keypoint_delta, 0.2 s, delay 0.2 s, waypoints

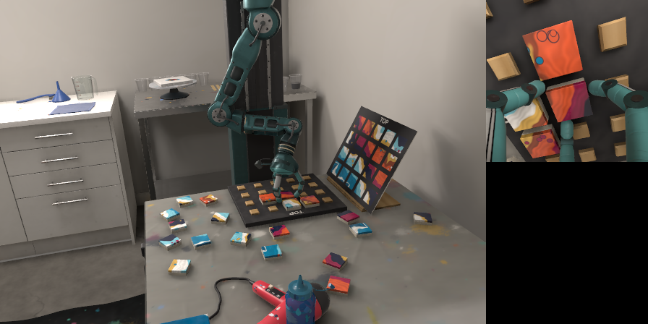R 114 666 1332, -1 100 1, 54 0 84, 65, tips 0 -41 153, 35 20 153, -36 21 152. Base. Camera 705, -2 37 93, 100 6 0

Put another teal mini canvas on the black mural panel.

R503471499498499494503500504t500498500i503501500m497501500 B500500500
